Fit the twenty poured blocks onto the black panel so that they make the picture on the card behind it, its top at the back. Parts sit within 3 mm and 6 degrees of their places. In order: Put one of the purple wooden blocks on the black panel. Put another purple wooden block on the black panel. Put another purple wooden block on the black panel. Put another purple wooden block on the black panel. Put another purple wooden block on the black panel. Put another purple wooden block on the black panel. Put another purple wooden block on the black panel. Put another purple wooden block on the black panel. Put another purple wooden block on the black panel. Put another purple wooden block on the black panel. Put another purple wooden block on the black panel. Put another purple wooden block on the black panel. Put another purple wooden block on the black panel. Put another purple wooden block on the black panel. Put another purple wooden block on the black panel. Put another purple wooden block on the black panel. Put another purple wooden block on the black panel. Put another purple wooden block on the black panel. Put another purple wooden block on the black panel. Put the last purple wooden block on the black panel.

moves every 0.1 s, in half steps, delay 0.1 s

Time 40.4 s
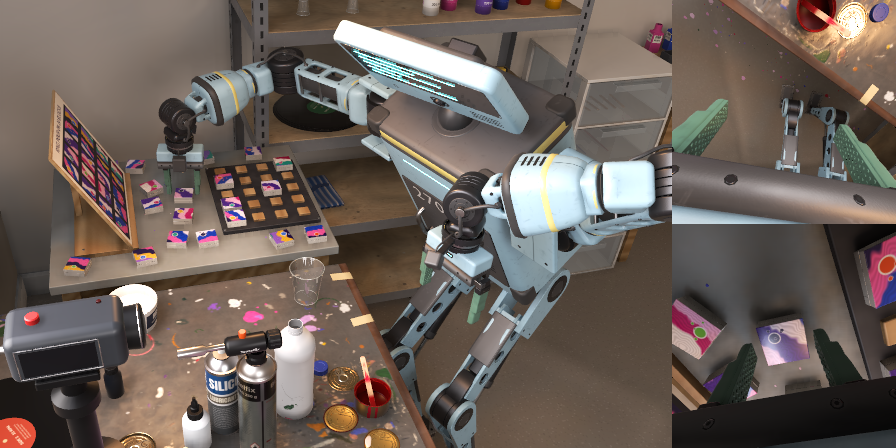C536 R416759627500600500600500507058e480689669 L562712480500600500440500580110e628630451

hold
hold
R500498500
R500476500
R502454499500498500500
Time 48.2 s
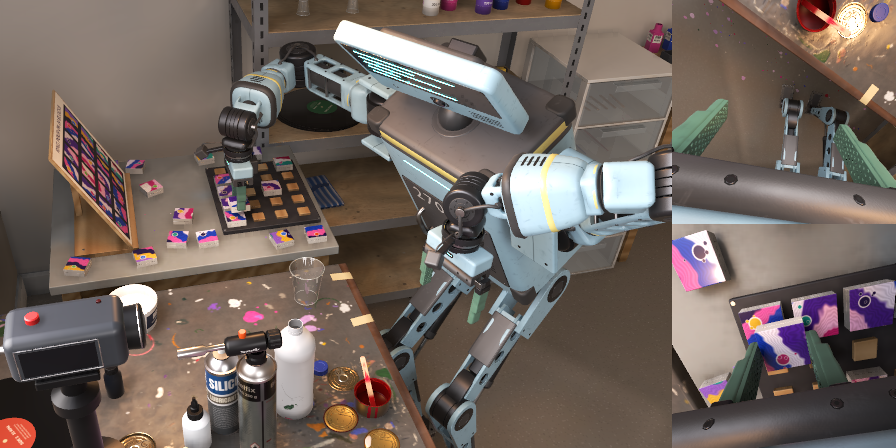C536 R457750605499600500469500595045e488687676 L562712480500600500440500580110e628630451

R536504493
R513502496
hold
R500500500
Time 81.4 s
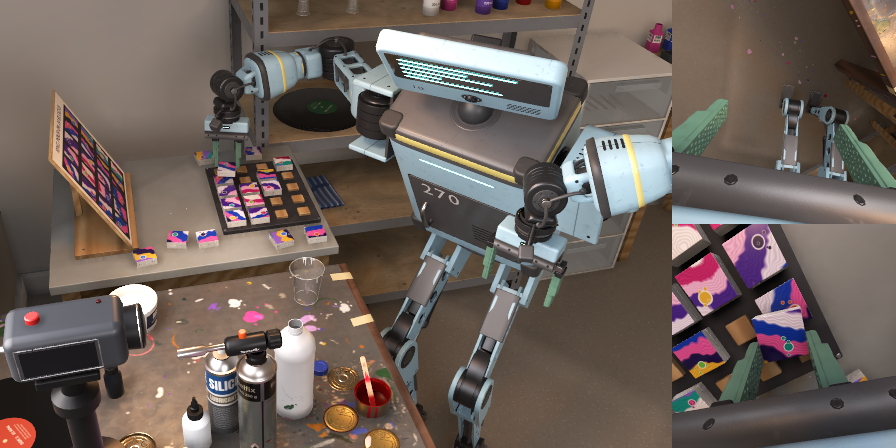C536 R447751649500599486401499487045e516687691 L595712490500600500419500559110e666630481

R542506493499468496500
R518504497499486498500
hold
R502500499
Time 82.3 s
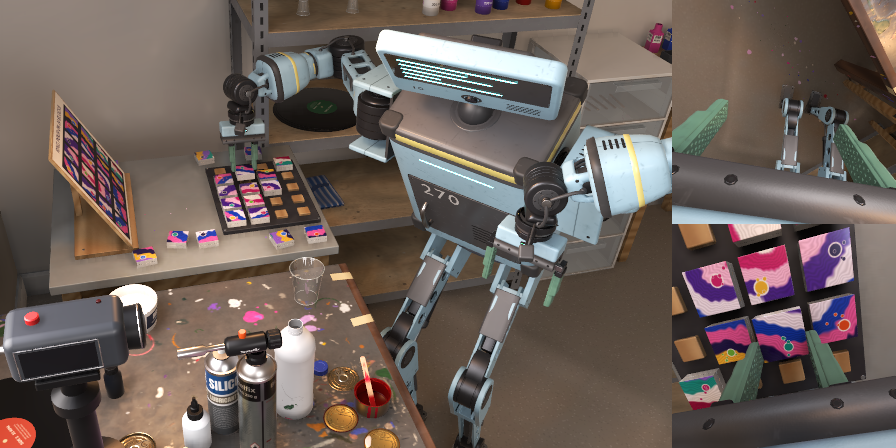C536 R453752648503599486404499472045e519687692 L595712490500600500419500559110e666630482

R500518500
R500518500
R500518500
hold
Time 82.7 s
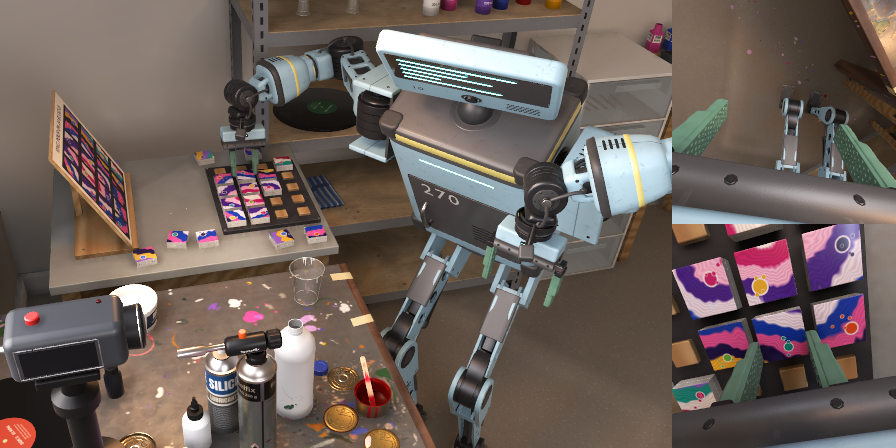C536 R454756648503599486404499472045e519687692 L595712490500600500419500559110e666630482

R500504500
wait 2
R500502500
R500500500500500500510
R500500500500500500503
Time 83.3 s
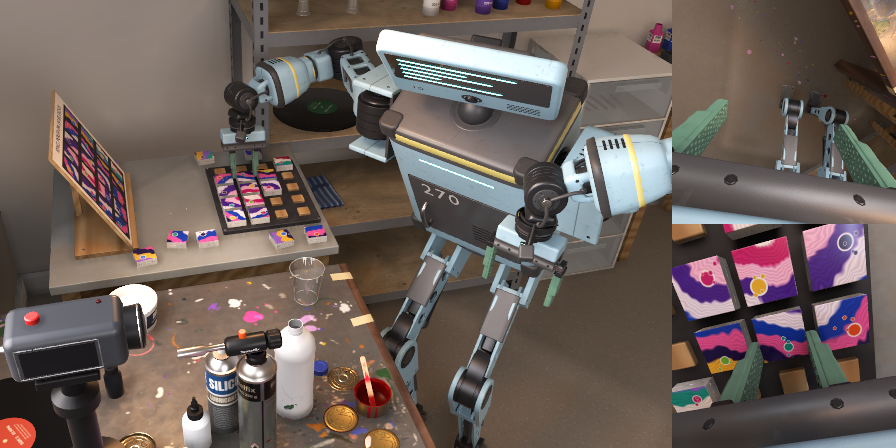C536 R454757648504599486404499472045e519688692 L595712490500600500419500559110e666630482

R500498500
R500492500
R500482500e507502502
R500474500
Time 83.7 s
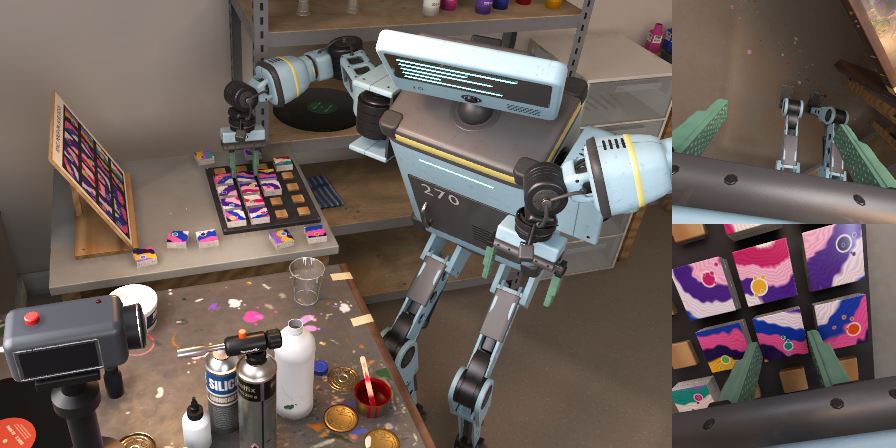C536 R454756648504599486404500472048e519687691 L595712490500600500419500559110e666630482

R499468496500498500500
R490470482502484499500
R478474461504464501512
R460474431507438504500e418496477
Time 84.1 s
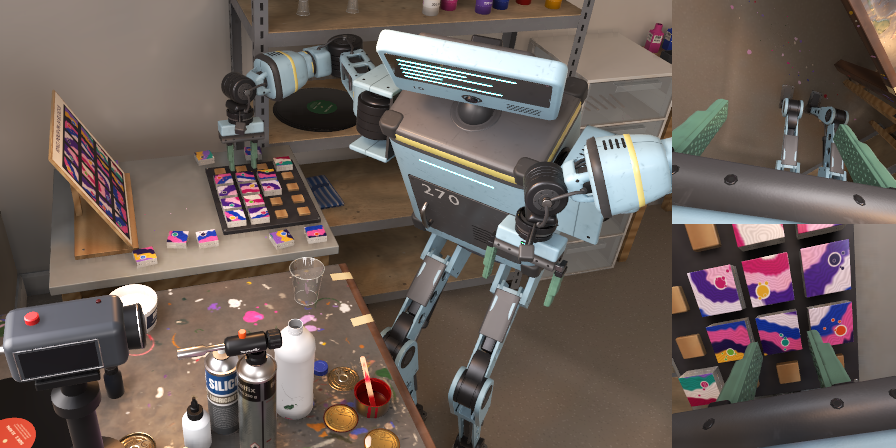C536 R451749644505599488408500460054e515685691 L595712490500600500419500559110e666630482

R448472405510414505500e393500464
R440476395509404508500e382500449
R440480393507402510500e390500442
R442484394505404511500e401502438
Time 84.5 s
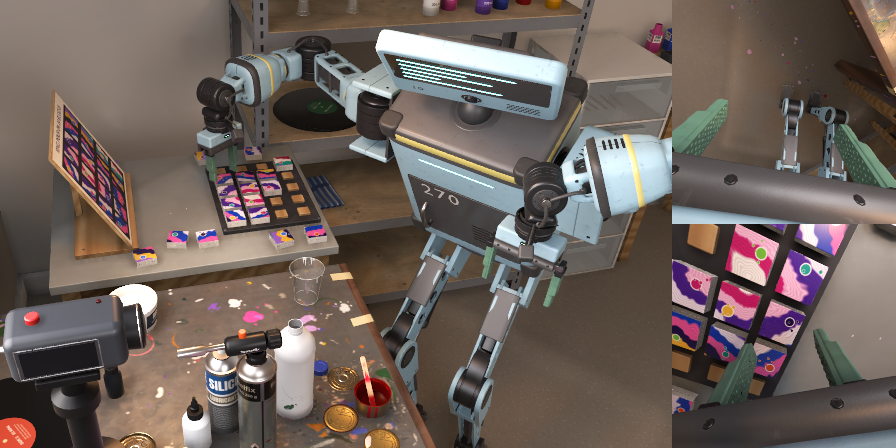C536 R441744625505600496446500416060e497685684 L595712490500600500419500559110e666630482

R443490396504406511500e410502433
R448494405502414512500e426500437
R457498421501426510500e444506448
R470498449498450507500e466504464
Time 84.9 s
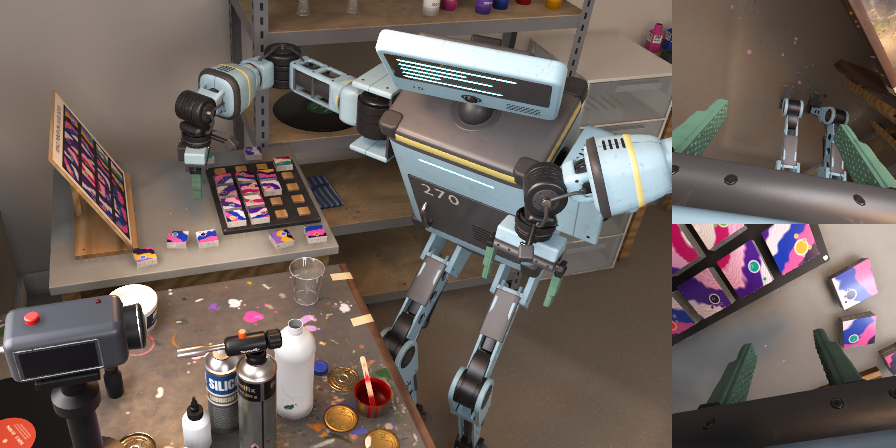C536 R429742602496600499516500401060e475686667 L595712490500600500419500559110e666630482

R483500472499472504500
R494500487499488502500
hold
hold
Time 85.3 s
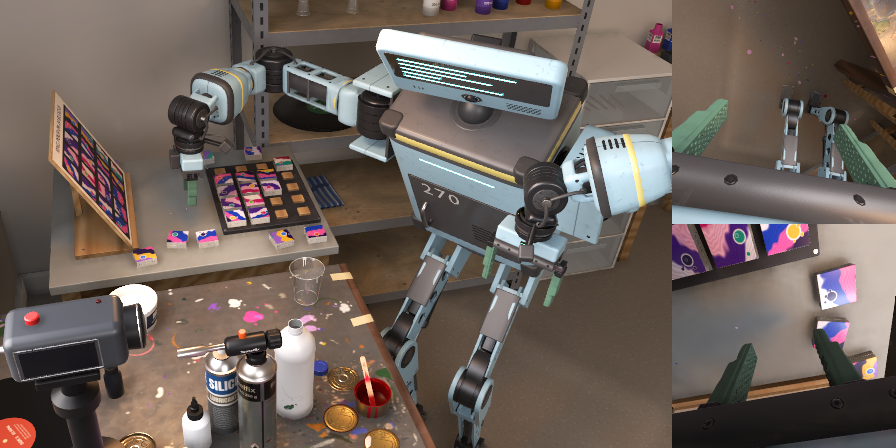C536 R427742598495600498530500404060e472686664 L595712490500600500419500559110e666630481

hold
B499499500
B498496502
B496491504
B494486506
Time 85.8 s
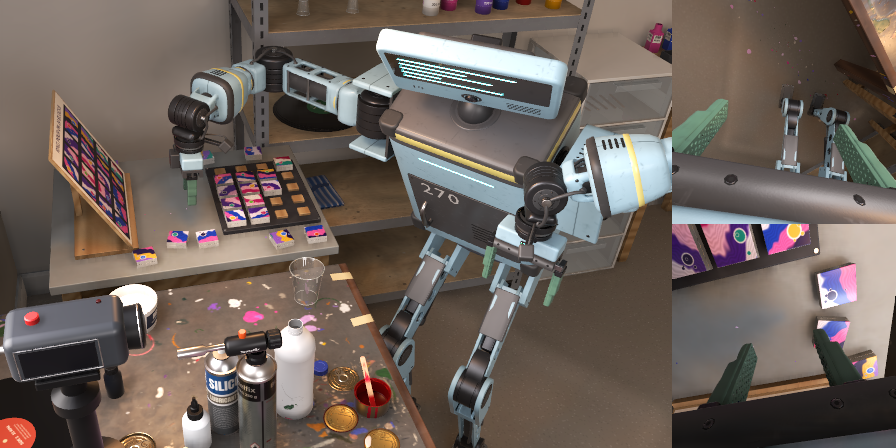C536 R426742599495600498530500405060e471686665 L595712491500600500419499558110e666630484

R497502503 B491482508
B489478509
B487475511
B486471513
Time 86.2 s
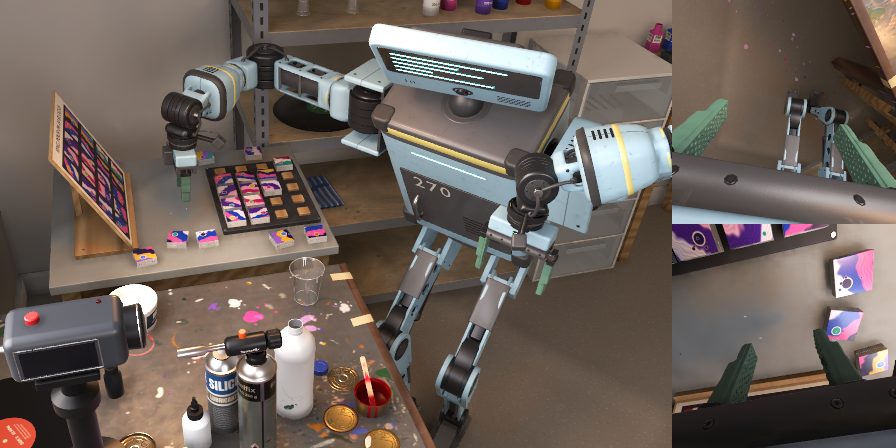C536 R421742603495600498532500405060e464686671 L592712500500600500417499556110e664630494

B485468514
B484466514
B483464515
B482463516
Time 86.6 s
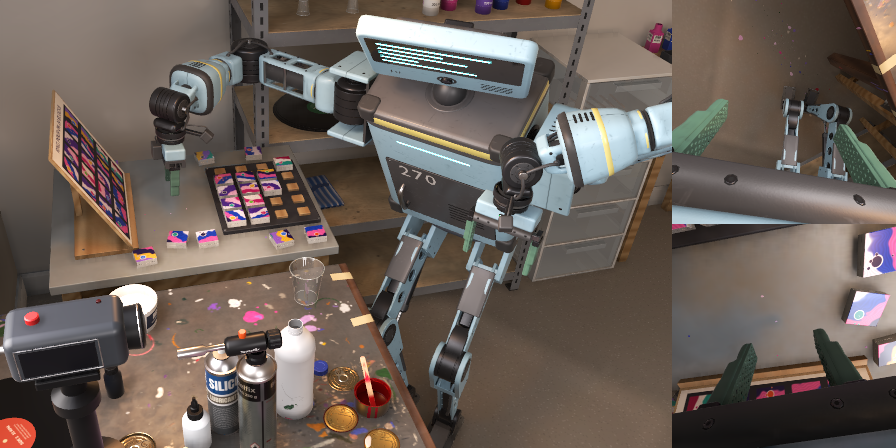C536 R412742610495600497536499407060e453686679 L588712514500600500415500552110e660630512

B482462517
B482462517
B482463516
B483464516
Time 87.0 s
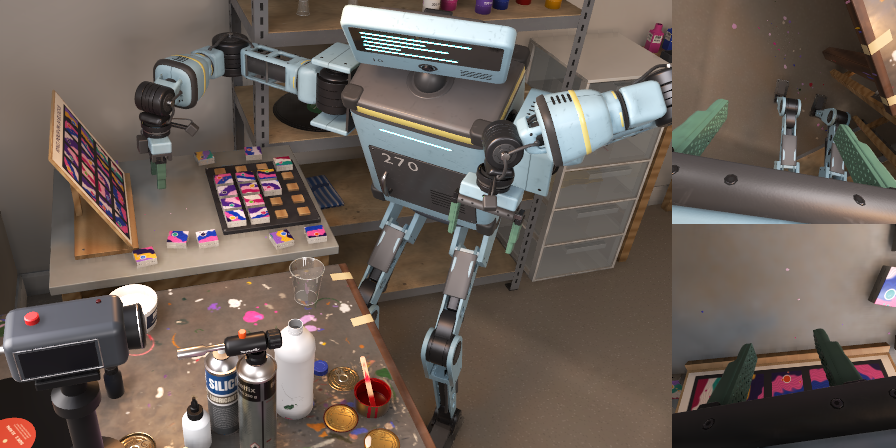C536 R403742615495600497540499409060e443686685 L583712528500600500413500548110e656630526

B484465515
B484467514
B485470513
B487473512
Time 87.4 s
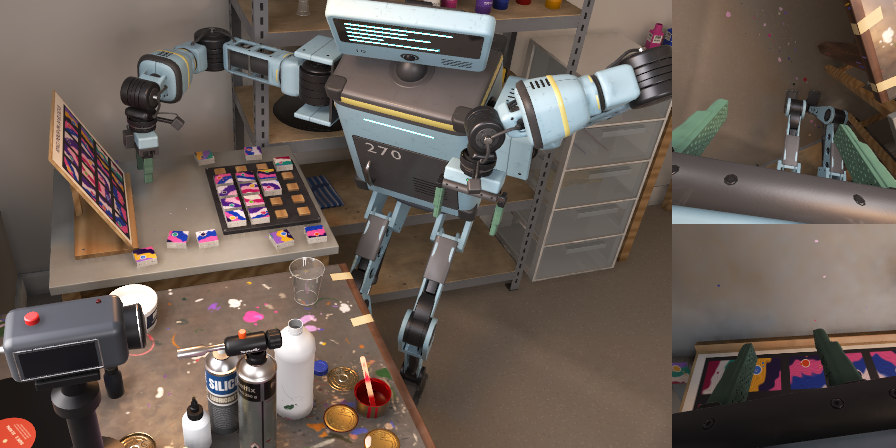C536 R393742622495600497545499411060e427686695 L577712543500600500410500544110e650630547

B489477510
B491481508
B493485507
B495489505
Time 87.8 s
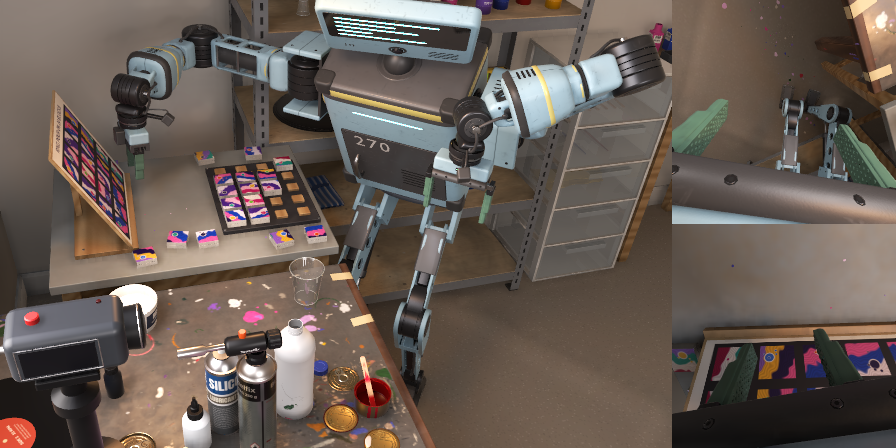C536 R388742625495600497547499412060e420686698 L574712551500600500409500542110e646630557

B497494503
hold
hold
hold
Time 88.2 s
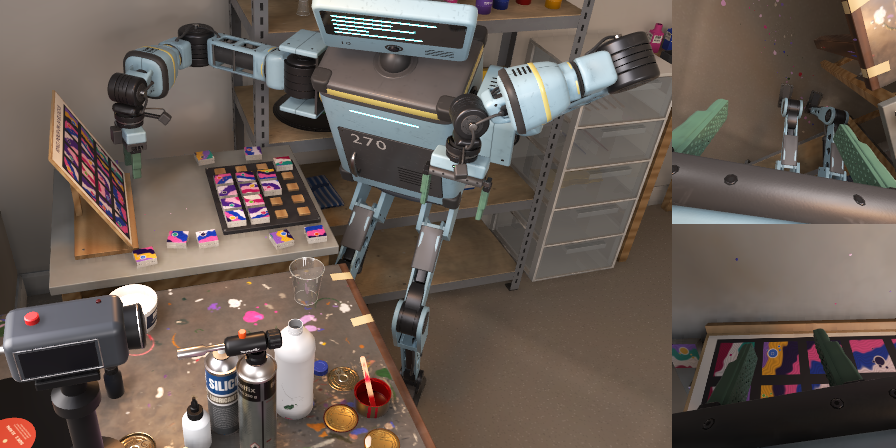C536 R387742625495600497548499412060e419686699 L573712553500600500409500541110e645630559

hold
hold
R497494503500518500500
R492486509500540500500
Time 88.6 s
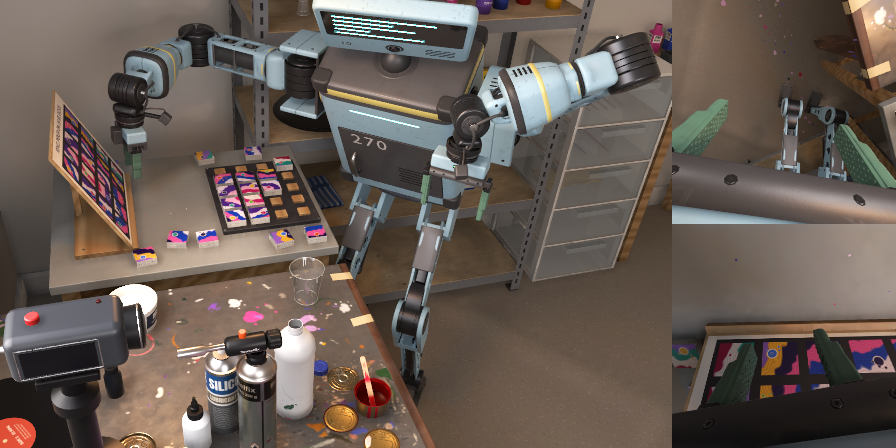C536 R387742625495600497546499411060e419686699 L574712553500600500409500541110e645630559

R486478515500570500500
R481472520499594498500
R480472523499604498500
R480472523499608498500e498504501
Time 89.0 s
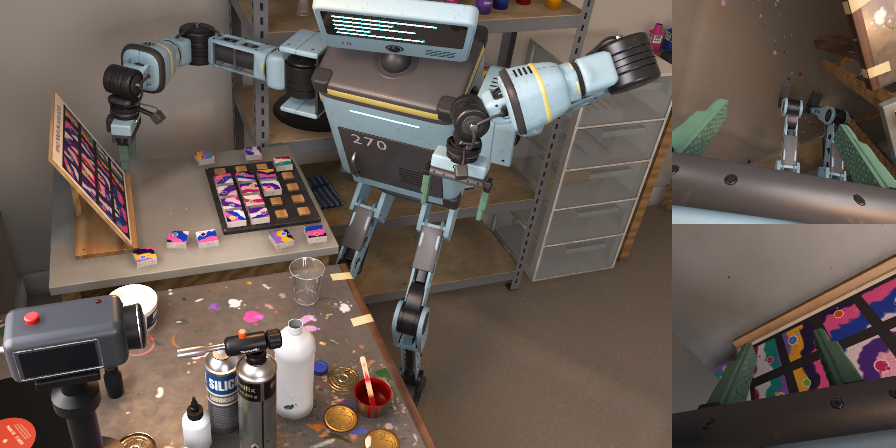C536 R384737628495600500492499400060e419685699 L574712553500600500409500541110e645630559

R480472523499608498500
R478472524500608500500
R478476524500608500500
R480476523498608501500
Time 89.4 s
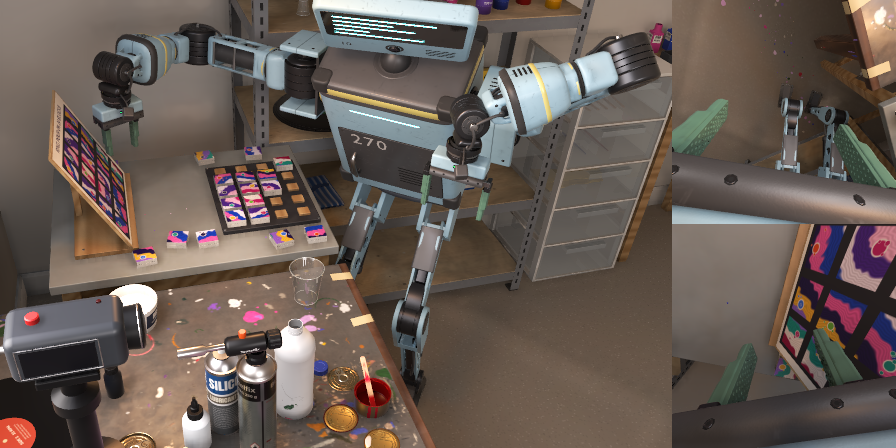C536 R378730634498600503416500445060e419685699 L574712553500600500409500541110e645630559

R480476523498608501500e498504501
R478476524498608501500
R477476522498608501500
R480478523498608501500
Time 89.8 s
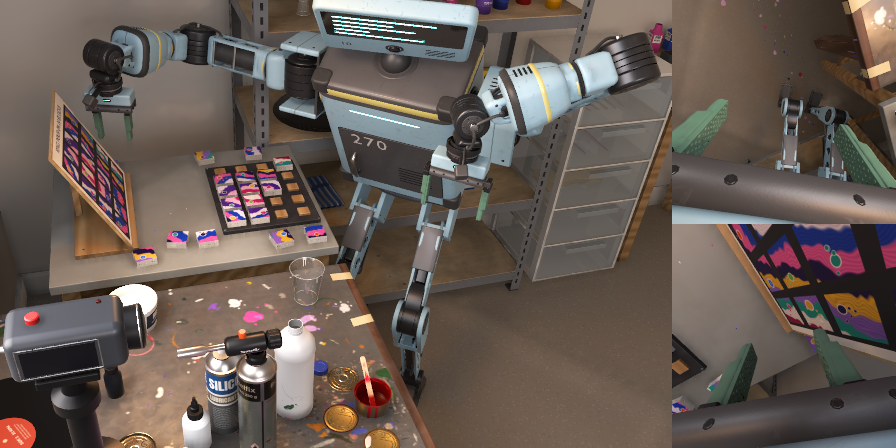C536 R374725638500600503401499513060e419686699 L574712553500600500409500541110e645630559

R480478523498606501500
R480476523498606501500e498504501
R480478523500608500500
R477478522500608500500
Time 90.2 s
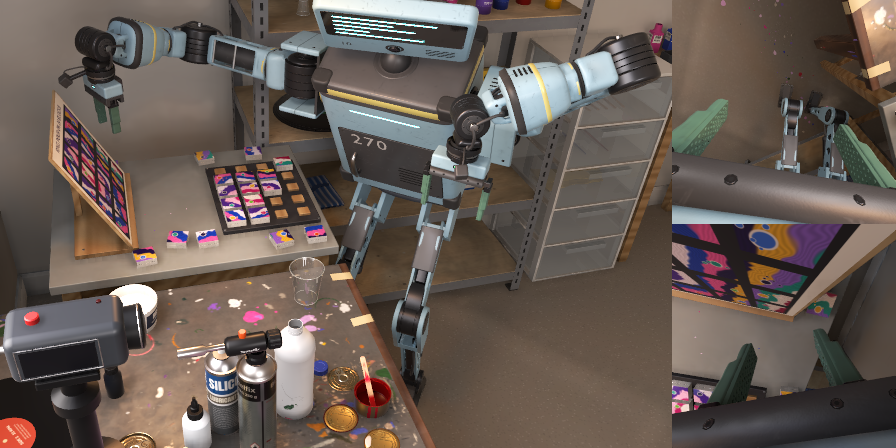C536 R369720644502600501449500586060e419685699 L574712553500600500409500541110e645630559

R478480524501608502500
R480480523501608502500
R480478523501608502500
R480480523501606502500e494504495
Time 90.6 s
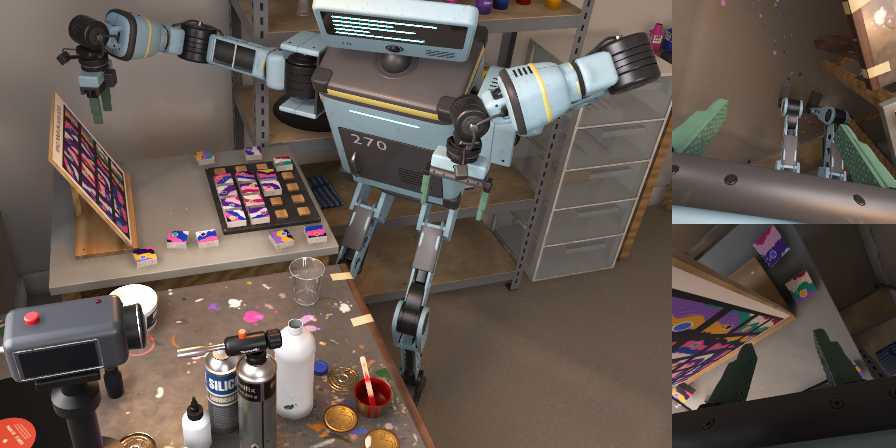C536 R364715649501600500526500596060e418684699 L574712553500600500409500541110e645630559

R480480523501608502500
R479482521500604500500
R474492518497588497500
R470504511490566495500
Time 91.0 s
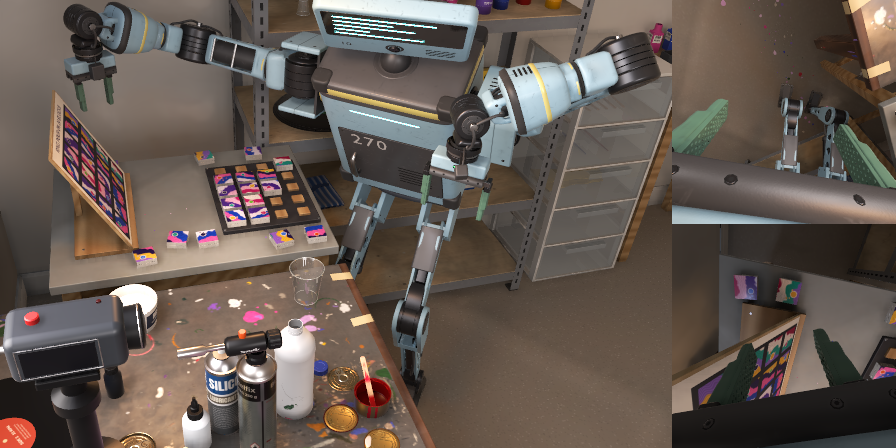C536 R360712653501600499581500559060e418685698 L574712553500600500409500541110e645630559

R466520504481536491500
R462534499474512489500
R459556496476500491500
R460576491483498493500
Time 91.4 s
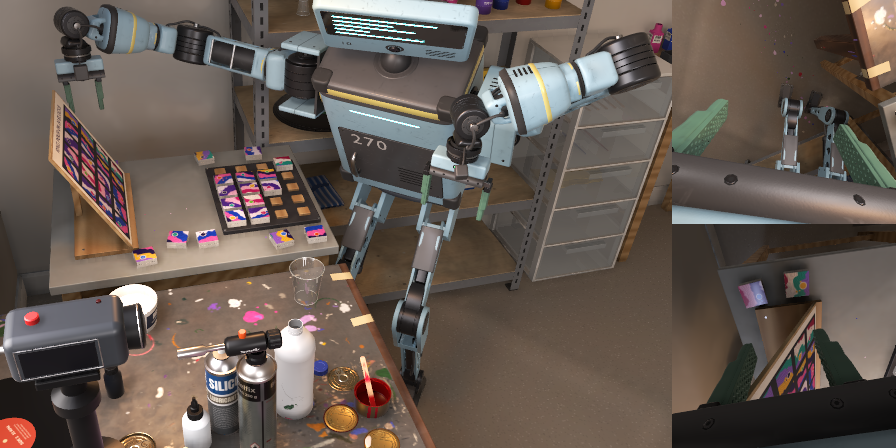C536 R353717654507598484592500538060e417684695 L574712553500600500409500541110e645630559

R461602489491498497500
R462618486
R465616490
R472598490
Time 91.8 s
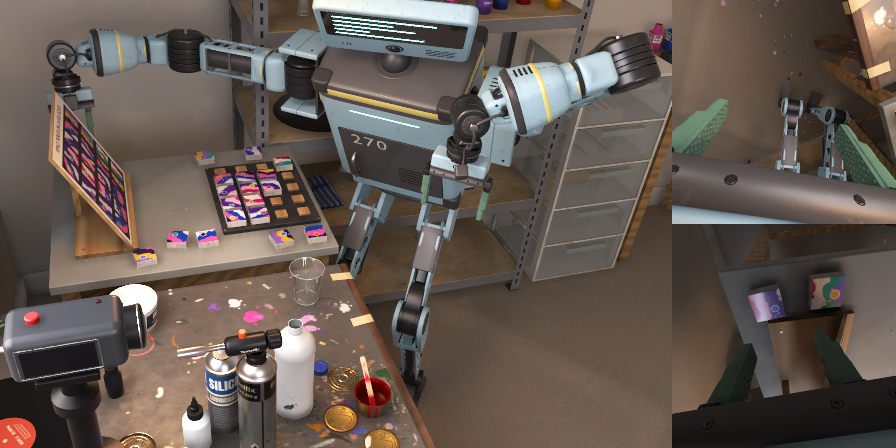C536 R344740651510597478592499539060e413686688 L574712553500600500409500541110e645630559

R481568493
R489538497
R494516500
hold
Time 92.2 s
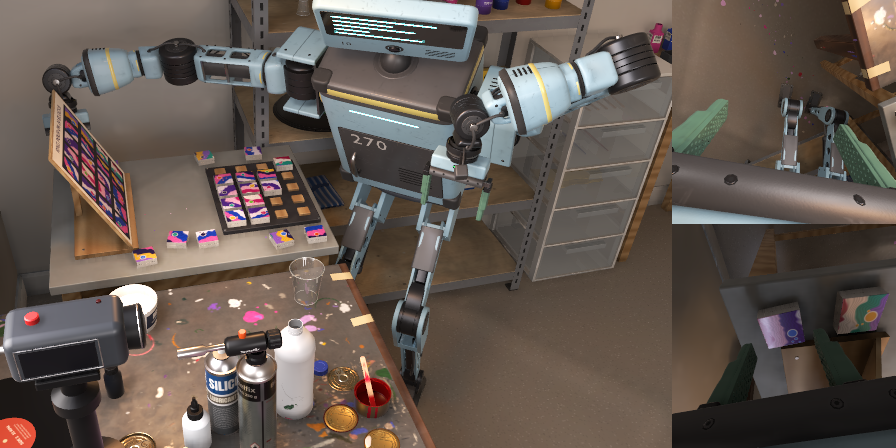C536 R341753650510597478592500539060e410690678 L574712553500600500409500541110e645630559

hold
hold
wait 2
R501498498
hold
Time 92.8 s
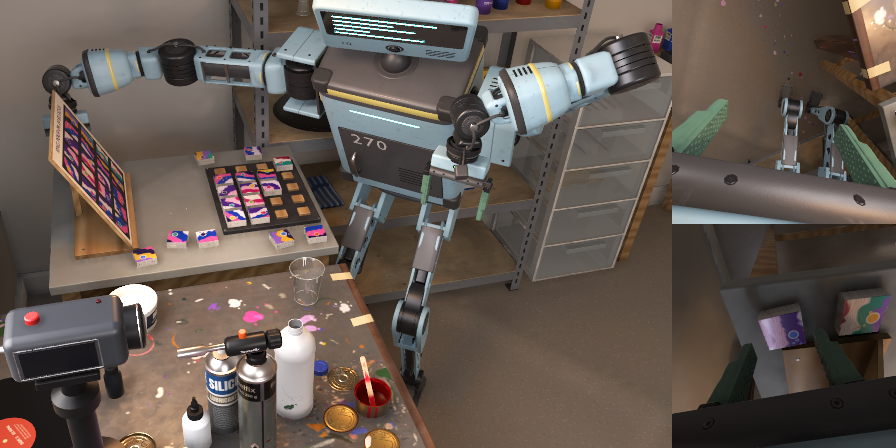C536 R341753650510597478592500539060e410690678 L574712553500600500409500541110e645630559

hold
hold
R500516500
R500530500500502500500
R500536500
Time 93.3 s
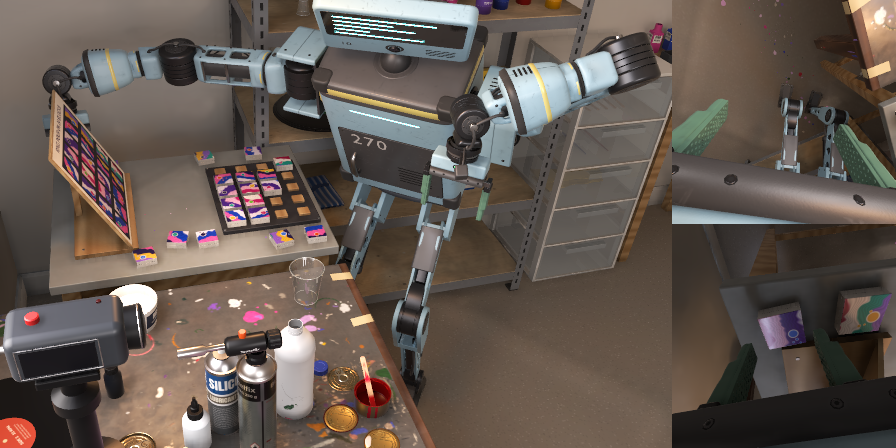C536 R341754650510597478592500539060e410690678 L574712553500600500409500541110e645630559

R498532501500500500473
R498520501
hold
hold
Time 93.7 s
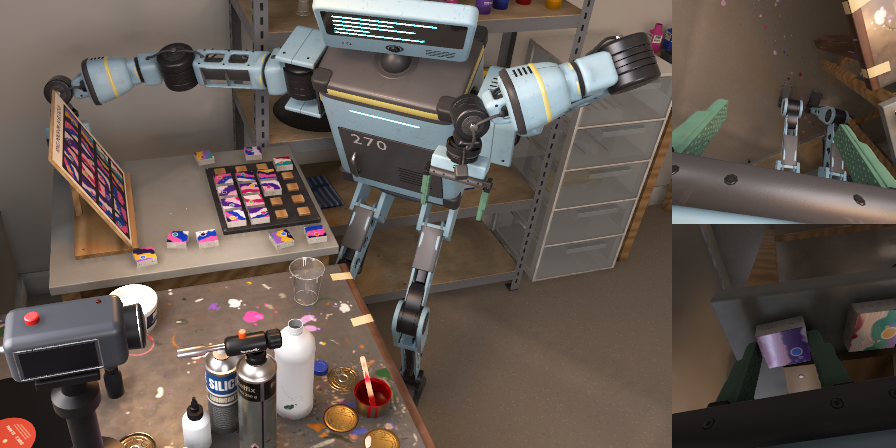C536 R341760650510597478592500539045e410692675 L574712553500600500409500541110e645630559

R500496500
R500476500
R502448501
R514420504
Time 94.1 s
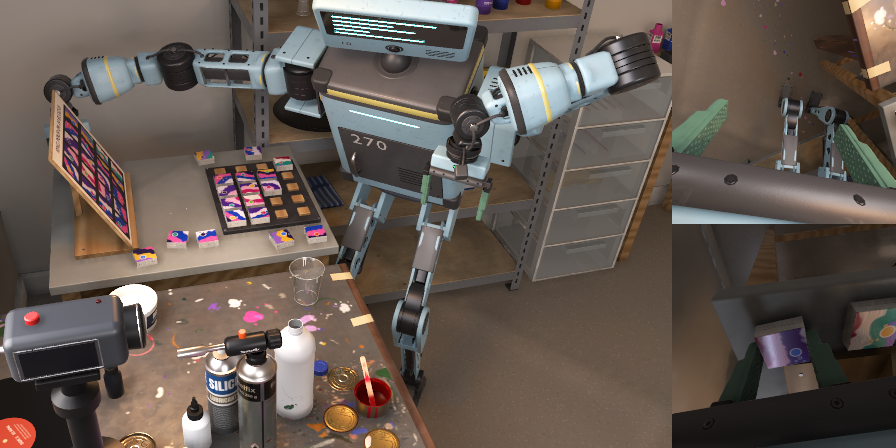C536 R341758650510597478592500539045e410692676 L573712553500600500409500541110e645630559

R528404510
R549414516
R563432522e538492591 Le500500500
R565438522504500501500e539504578
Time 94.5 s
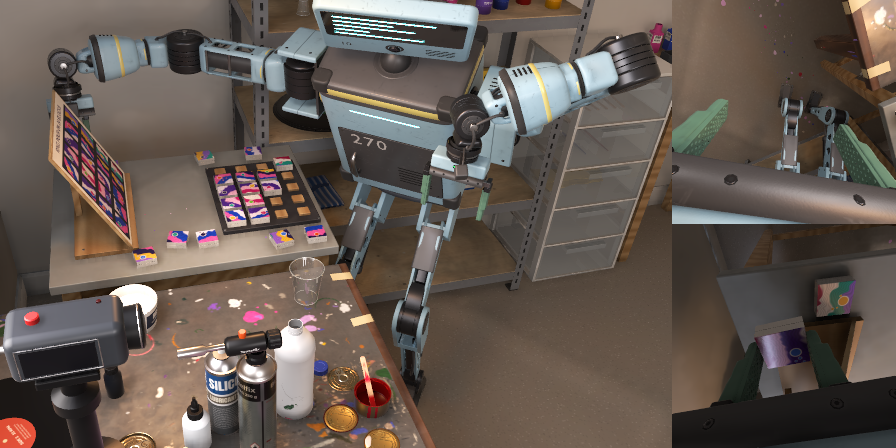C536 R346740652509597478592500539045e414686690 L574712553500600500409500541110e645630559

R561434515511500503500e534504556
R553442509521500508500e521494535
R547456504528500510500
R551476482523500506500
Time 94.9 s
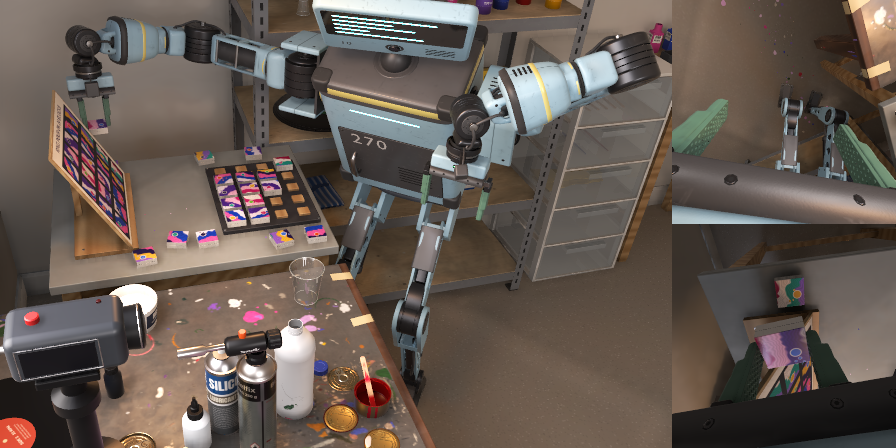C536 R361725656504599489592501539045e422685705 L574712553500600500409500541110e645630559

R559496455511500503500
R569518426500498500500
R576532408491498497500e500504500
R581538398486500494500e493506490
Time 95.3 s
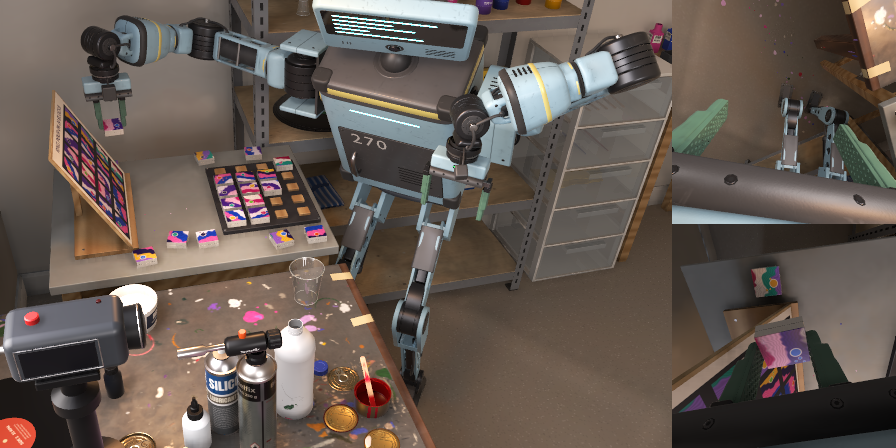C536 R372725647501600496592501539045e423685706 L574712553500600500409500541110e645630559

R581540396485500492500e489508485
R583542395485498492500
R583542395485498492500
R576540406486500494500
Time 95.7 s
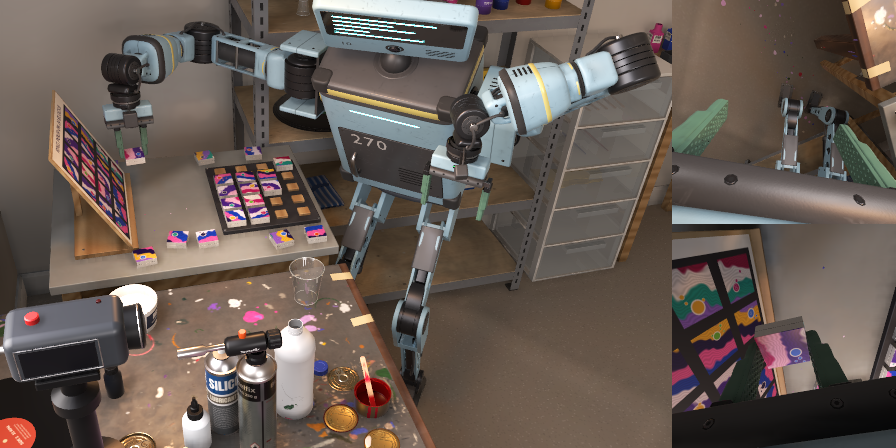C536 R390734625505599487592500539045e421686702 L574712553500600500409500541110e645630559

R565536417488500495500
R544526440491498497500
R527514465495498497500
R512506486497500497500
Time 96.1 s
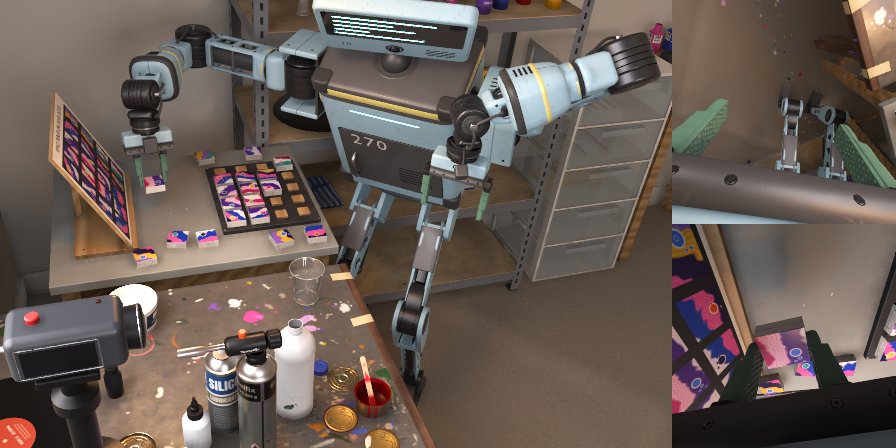C536 R404741608509597479592500540045e417686696 L574712553500600500409500541110e645630559

R505502494
hold
hold
R498500501
B500502500
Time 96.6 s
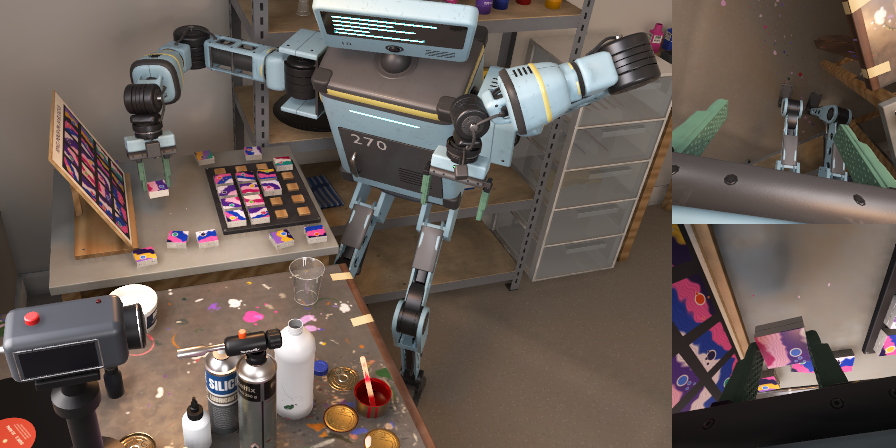C536 R406742606510597478592499540045e416686694 L574712553500600500409500541110e645630559

B501505499
B502509498
B503513497
B503517496
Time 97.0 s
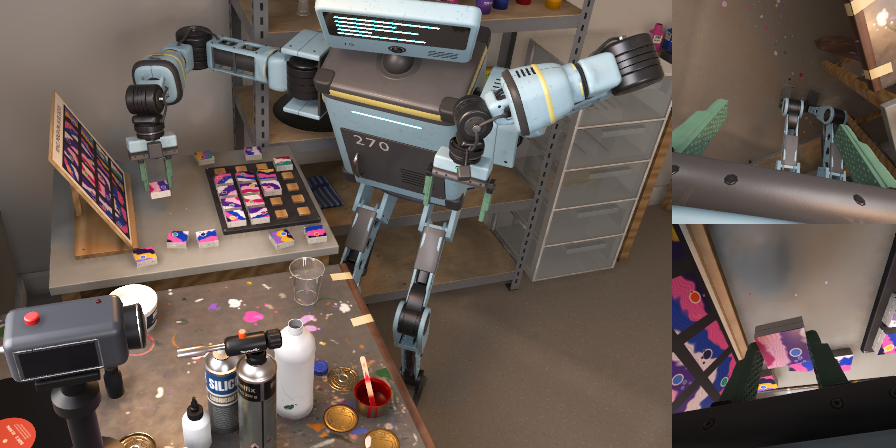C536 R408742605510597478592499539045e419686693 L576712550500600500409500542110e648630556

B504520496
B505524495
B505527494
B506530493
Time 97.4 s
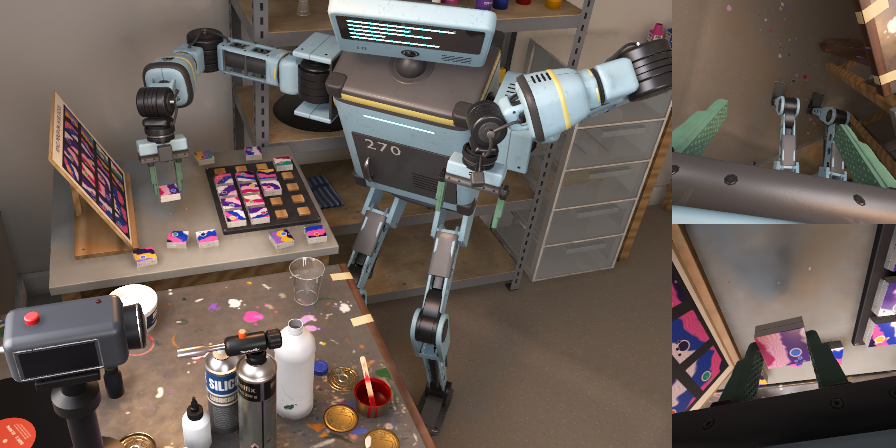C536 R416742601510597478593499538045e428686689 L583712544500600500410500543110e655630549

B506532493
B507534493
B507535492
B508537492
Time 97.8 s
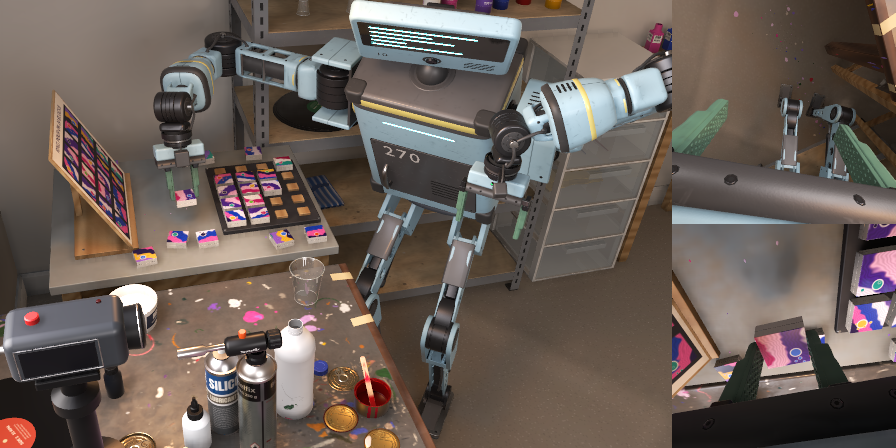C536 R426742597509597477593500536045e438686685 L591712536500600500411500545110e662630541

B508538492
B508539492
B507538491
B507538491
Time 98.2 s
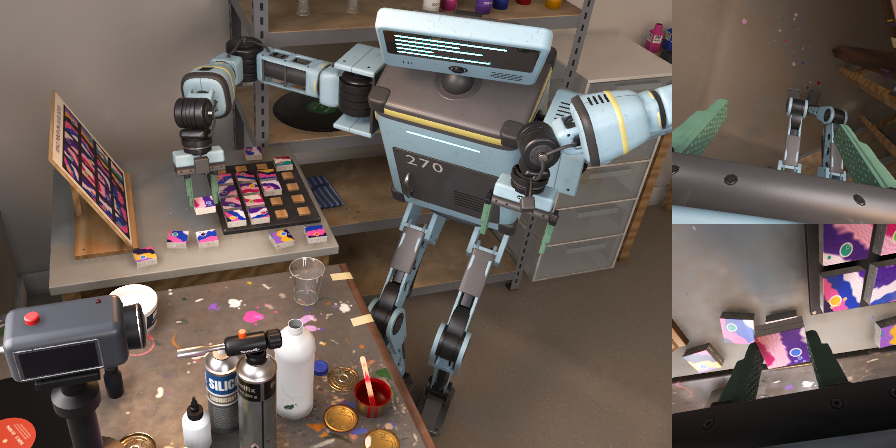C536 R440742589509597477594500533045e456686676 L603712524500600500412500547110e675630525

B507537492
B508536493
B507534493
B506532493
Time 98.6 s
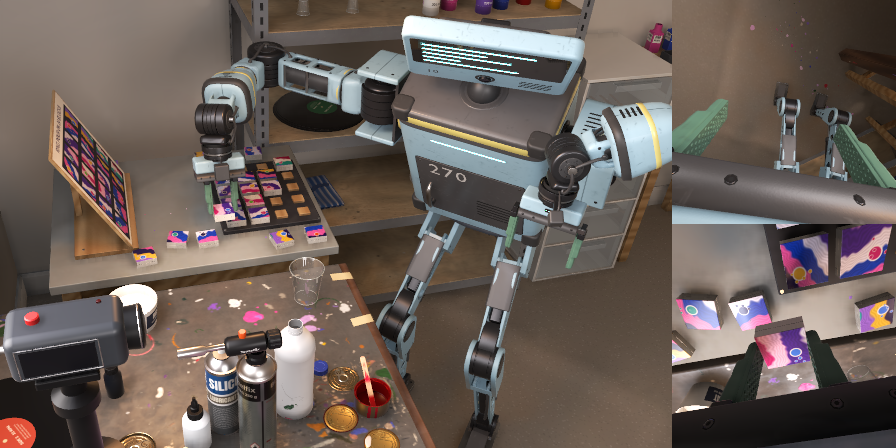C536 R451742582508597477595500531045e470686669 L613712513500600500413500549110e686630513

B506530493
B506527494
B505524495
B504521495
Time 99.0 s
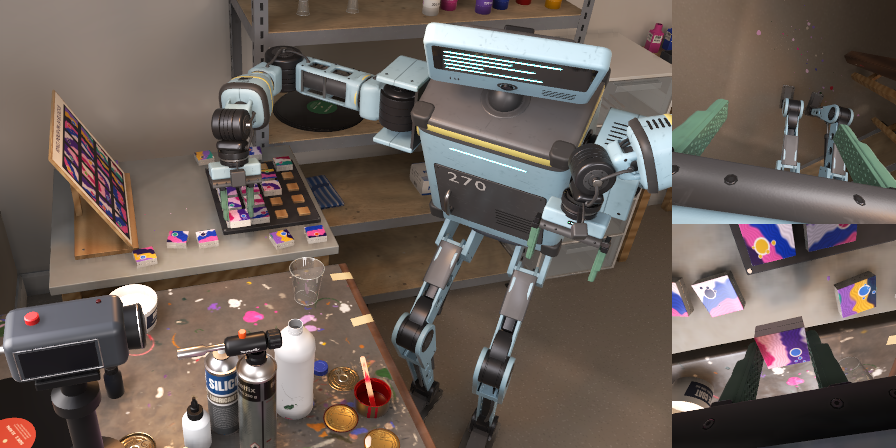C536 R459742578508597477595500530045e478686665 L620712506500600500414500551110e691630506

B503518496
B503514497
B502510498
B501505499
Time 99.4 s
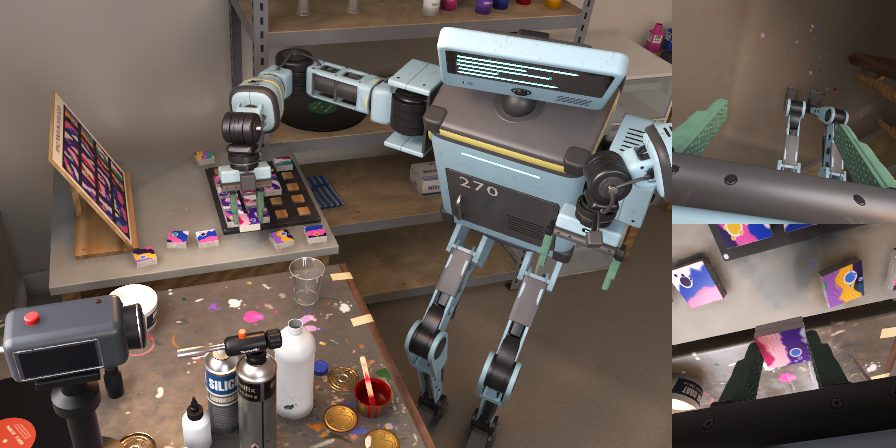C536 R465742574507597477596500529045e486686661 L625712501500600500414499552110e697630499

hold
hold
hold
hold
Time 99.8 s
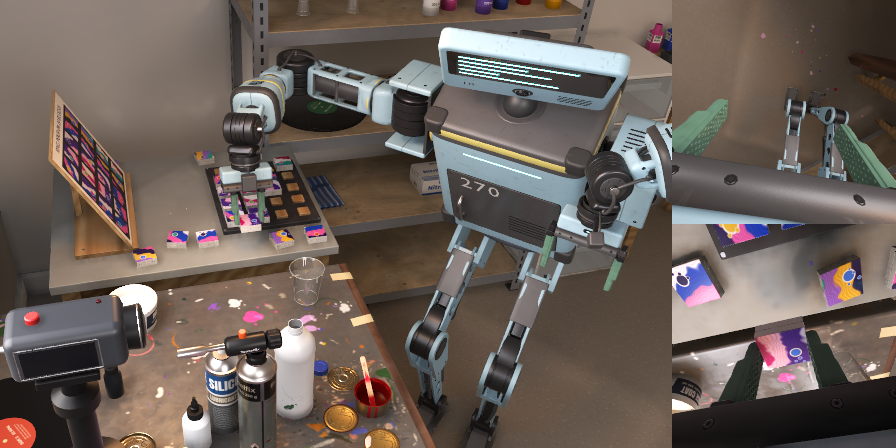C536 R464742575507597477596499529045e486686661 L625712501500600500414500552110e697630499

R506496521
R513496550
R523502587
R530512616e583494594
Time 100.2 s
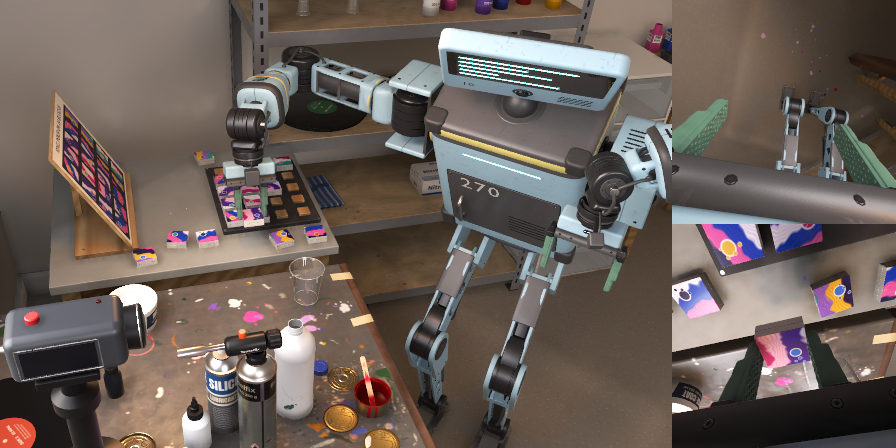C536 R467742585507597477596500528045e492685670 L625712501500600500414500552110e697630499

R534524630e601492597
R534530630e606490585
R531532616e598490566
R526532599e584494548
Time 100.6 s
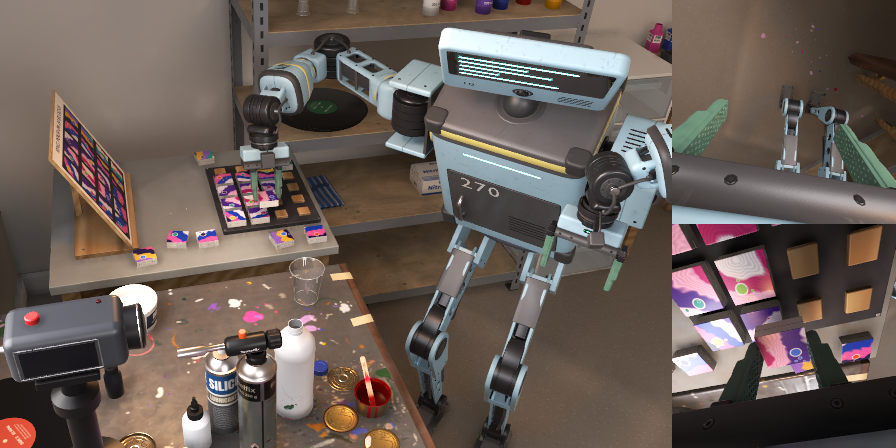C536 R473746609507597476596500528045e509683684 L625712501499600500414500552110e697630499

R517526568502500501500e557498529
R509514537
R503506516
hold
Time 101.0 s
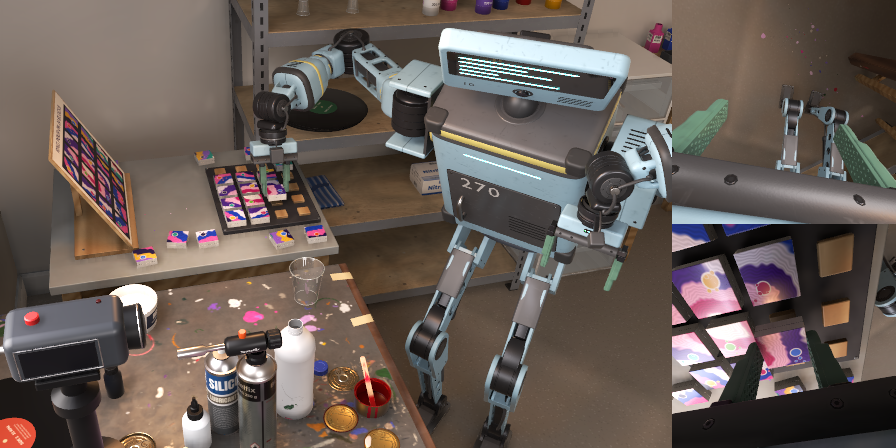C536 R476751621507597477596500528045e522683692 L625712501500600500414500552110e697630499

R500500500
hold
R500502500
R502510501
R502518501
R502520501
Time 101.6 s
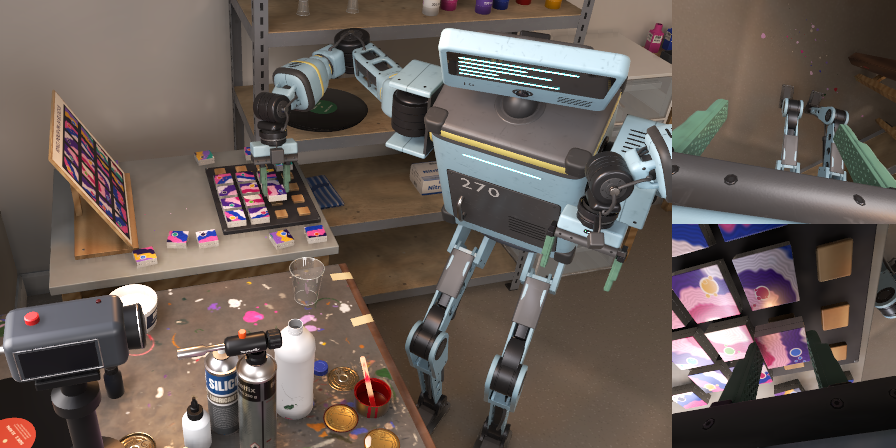C536 R477753622507597477596500528045e523682692 L625712501500600500414500552110e697630499

R500520500
R500518500
R500516500
R500510500
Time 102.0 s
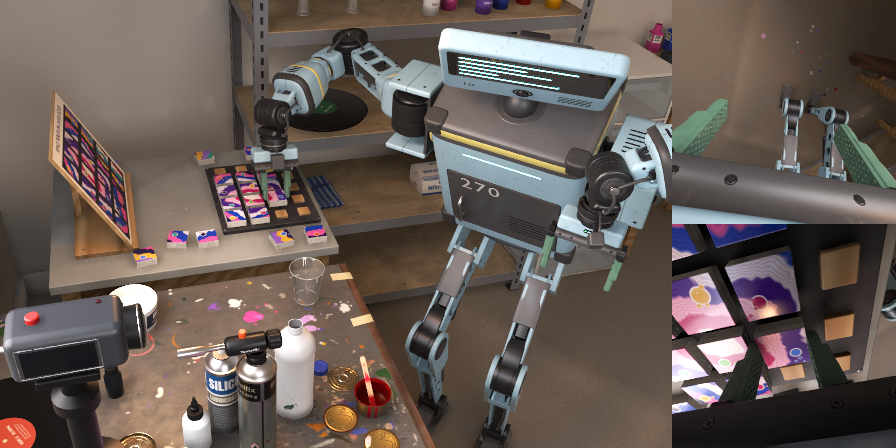C536 R477757622506597477596500528045e522682692 L625712501500600500414500552110e697630499

hold
hold
hold
R502500499500500500510
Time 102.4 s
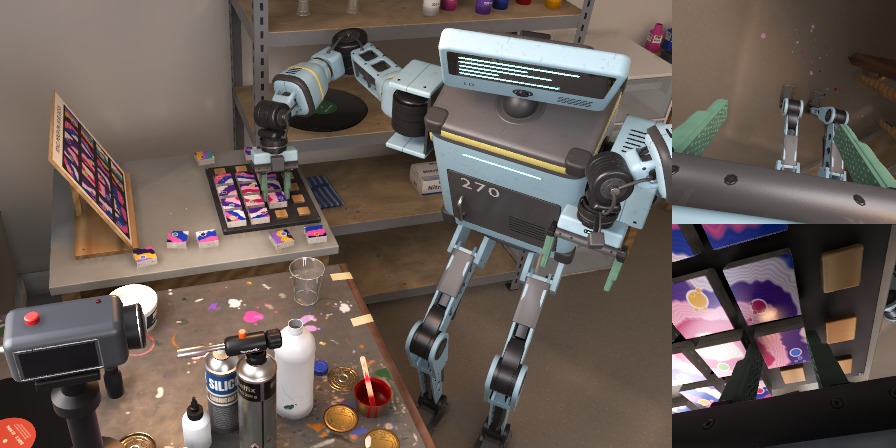C536 R477757622507597477596500528045e522683692 L625712501500600500414500552110e697630499

R502500499500500500503
R499498498
R498492499
R500482500
